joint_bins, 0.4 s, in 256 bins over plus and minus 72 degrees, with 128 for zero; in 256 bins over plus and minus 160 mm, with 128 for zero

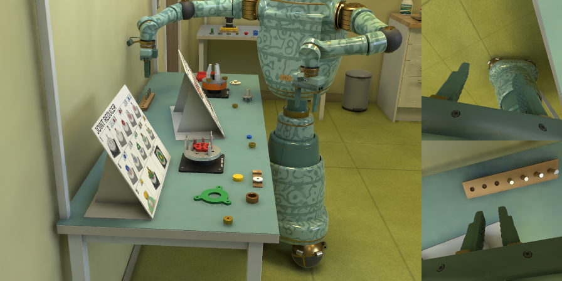R joints 88 67 -92 74 -122 97 -143, 487 -520 976, 0 -3 -100, -86 -51 1, 22. L joints 87 48 -92 103 113 -99 76, 467 236 965, 0 0 -100, -17 -99 0, 66. Torso joints 368. Base. Camera 2144 915 1538, -77 -51 -37, -55 83 2

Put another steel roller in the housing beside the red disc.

111 133 129 126 136 105 132 50 128 128 128 128 128 128 128 152 128 128 128 128
